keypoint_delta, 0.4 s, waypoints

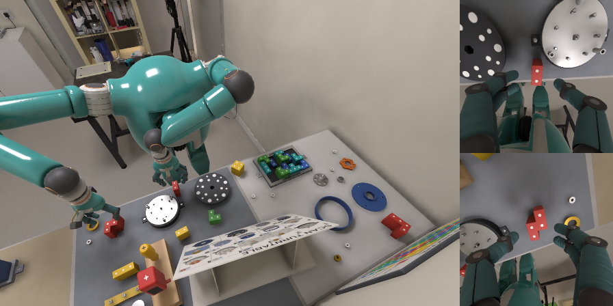R -443 681 287, -1 100 -1, -100 -1 -6, 56, tips 0 -37 145, 12 36 146, -12 36 146. L -238 693 443, 0 100 0, -95 0 -30, 56, tips 0 37 145, 12 -36 147, -12 -36 147. Base. Camera 787, -1 76 64, 100 2 0

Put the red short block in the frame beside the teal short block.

R500500500504500501495500500t500500500i500500500m500500500 L506529501522501507477501493t500489500i500510500m500510500 B500500500
